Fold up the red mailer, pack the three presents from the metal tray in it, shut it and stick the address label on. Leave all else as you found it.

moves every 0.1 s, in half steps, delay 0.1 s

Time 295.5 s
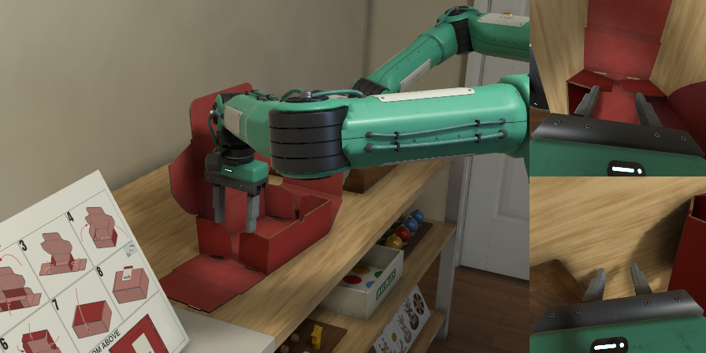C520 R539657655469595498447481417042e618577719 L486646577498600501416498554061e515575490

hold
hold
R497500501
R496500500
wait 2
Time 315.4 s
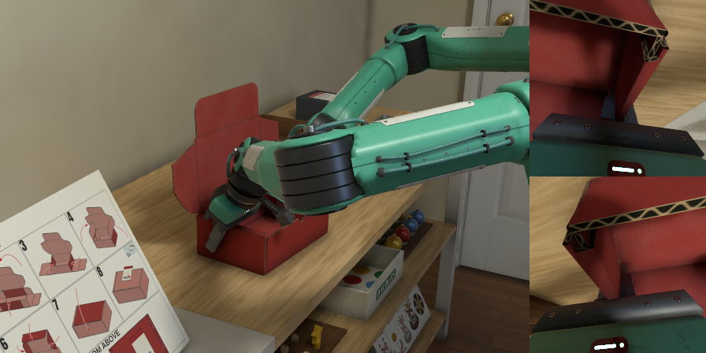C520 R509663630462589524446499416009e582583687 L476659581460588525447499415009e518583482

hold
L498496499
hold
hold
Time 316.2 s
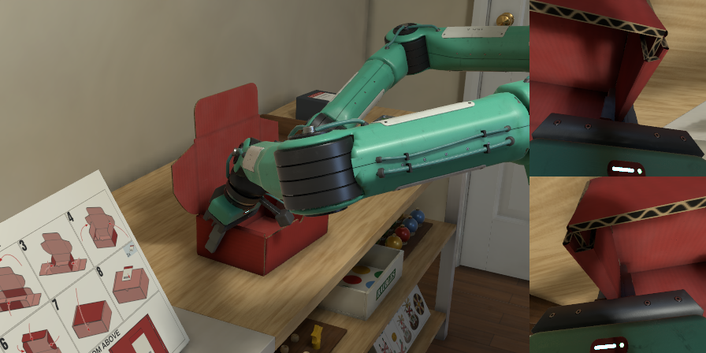C520 R509663630462589525445500416009e582583687 L475660581460588525446500416008e518584482

L498546499
L499554497500498500510
L501554498
L501550498
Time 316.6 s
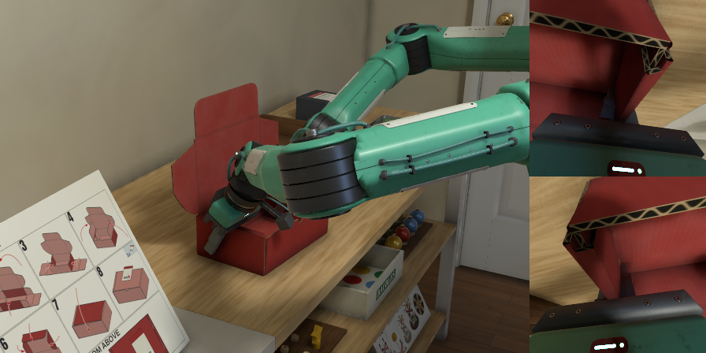C520 R509663630462589525445500416009e582583687 L475662581460588525446500416019e518585483

Le499516511
hold
L496542500502500505491
hold
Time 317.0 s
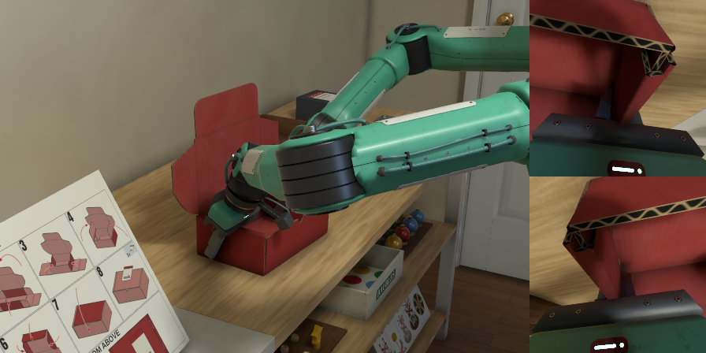C520 R509663630462589525445500416009e582583687 L476662581463590524446500416017e518584484

hold
L493542501502498508497
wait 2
L495524502502498508505
L495508504
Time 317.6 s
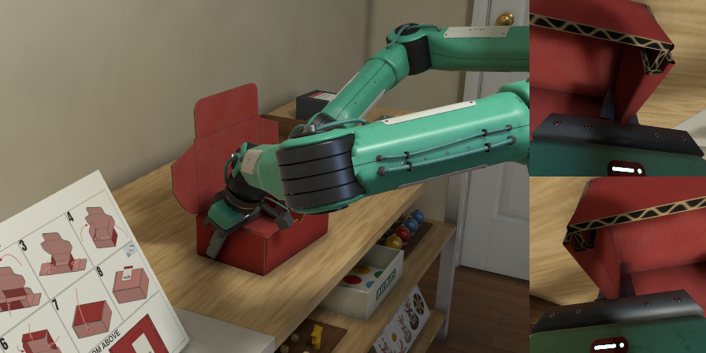C520 R509663630462589525445500416009e582583687 L476662581463590524446500416013e518584484

L497492505
L497480505
L497480505
L499486502
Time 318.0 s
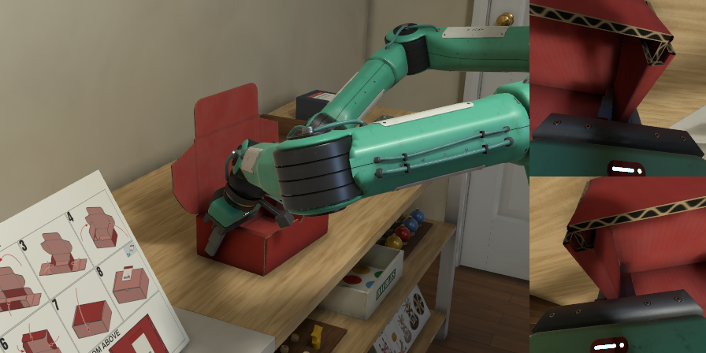C520 R509663630462589525445500416009e582583687 L475660582461589524446499416016e518584483

hold
L502496501502500501500
L502498501
L500498500500500500484
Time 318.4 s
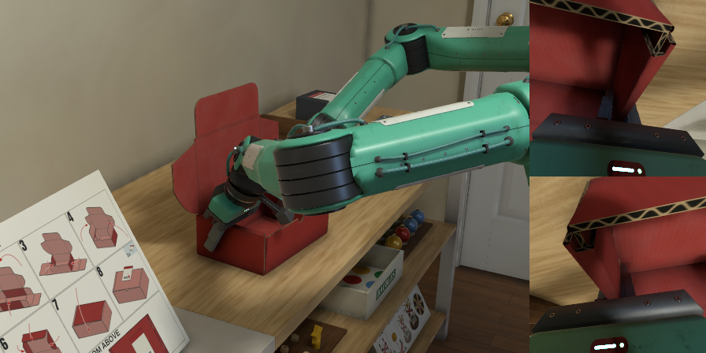C520 R509663630462589524445499416009e582583687 L475659582460588525447500415016e518584482

hold
hold
hold
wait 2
L504508502500500500507
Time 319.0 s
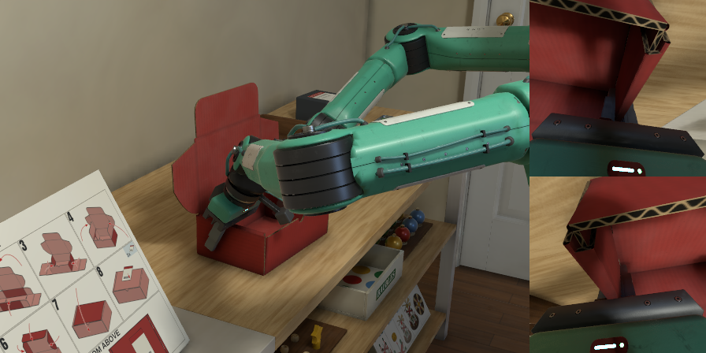C520 R509663630462589524445499416009e582583687 L475659582460588525447500415008e518583482

L504516502
L504526502
L504538502
L504544500e498516512
